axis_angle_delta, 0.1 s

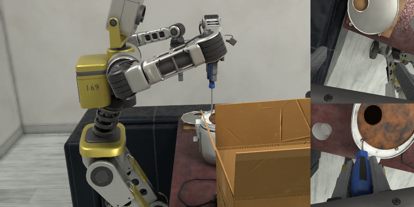R 379 32 325, -1 2 -100, 33 -95 -2, 24. L 287 391 241, 0 0 -100, 0 -100 0, 110. Base. Camera 97 -1621 817, 3 94 -33, 100 -6 -7

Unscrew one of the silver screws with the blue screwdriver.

right position: 0.0 0.1 0.0; rotation: -0.02 0.01 -1.00 28.0; gripper: 0.0
left position: 0.0 0.0 0.0
